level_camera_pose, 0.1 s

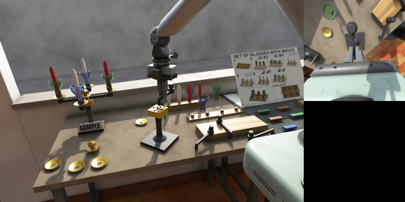R 25 291 728, 0 100 0, 81 0 -59, 7. Base. Camera 488, -3 40 92, 100 7 0
R506573432500600500581500441007 B500500500

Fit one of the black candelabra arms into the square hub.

R507573433500600500581500441000
